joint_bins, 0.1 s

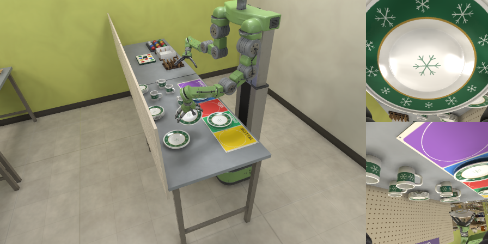R joints 81 0 76 15 143 161 -105, 262 -537 974, 41 53 -74, -79 62 0, 126, tips 18 -101 127, 18 102 128, -18 102 128, -18 -102 129. L joints 10 -2 59 50 131 161 -67, 497 183 965, -13 -37 -92, 98 6 -17, 126, tips 19 91 135, 18 -92 135, -18 -92 135, -18 91 135. Torso joints 784. Base. Camera 911 1432 1919, -22 -76 -61, -94 33 -7

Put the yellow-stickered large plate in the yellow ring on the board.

128 128 128 128 128 128 128 255 128 128 128 128 128 128 128 128 128 128 128 128 128 128 128 128 128 128 128 255 128 128 128 128 128 128 128 128 128 128 128 128 128 128 128 128
